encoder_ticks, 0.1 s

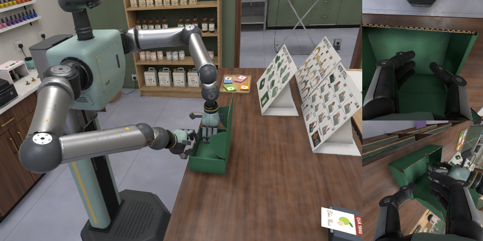R joints 78 70 -100 125 -26 2 56, 480 -121 146, 29 73 -63, 2 65 76, 31, tips 0 -25 145, 23 24 147, 0 24 147, -23 24 147. L joints 94 12 -111 85 -70 6 71, 543 35 69, 0 -1 -100, 4 100 -1, 30, tips 0 24 144, 23 -24 147, 0 -23 147, -23 -24 147. Torso joints 741. Base. Camera 707 -989 819, -24 82 -53, 97 23 -8
2940,2850,911,3471,1752,2072,2686,31,0,-25,145,23,24,147,0,24,147,-23,24,147,3121,2186,790,3021,1251,2111,2859,30,0,24,144,23,-24,147,0,-23,147,-23,-24,147,741,0,0,2048

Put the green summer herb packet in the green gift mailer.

3028,2869,885,3491,1620,2105,2705,52,0,-37,145,23,36,147,0,36,147,-23,36,147,3161,2255,807,3154,1247,2115,2925,52,0,37,145,23,-35,147,0,-35,147,-23,-35,147,744,0,0,2048
